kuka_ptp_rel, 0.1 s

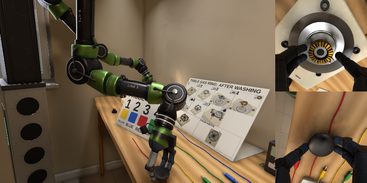R joints 64 -12 96 -36 -98 -68, 146 -488 24, 2 0 -100, 100 7 2, 51, tips 0 -34 145, 12 33 146, -12 34 146. L joints -10 37 46 36 -64 111, 686 56 112, -1 2 -100, 38 -93 -2, 60, tips 0 39 145, 12 -37 146, -12 -38 147. Torso joints 838. Base. Camera -200 -732 359, 69 70 -19, 71 -70 1

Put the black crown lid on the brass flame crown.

R: PTP_REL {A1 -2.45, A2 -1.39, A3 4.73, A4 -0.26, A5 -2.64, A6 -2.05}
R: GRIP(35.6)
L: PTP_REL {A1 1.11, A2 1.51, A3 -0.92, A4 1.70, A5 -5.58, A6 -6.56}
L: GRIP(77.0)
L: SET_thumb({thumb_x 0.0, thumb_y 2.5, thumb_z 0.0})
L: SET_index({index_x 0.0, index_y -2.4, index_z 0.0})
L: SET_middle({middle_x 0.0, middle_y -2.8, middle_z 0.0})
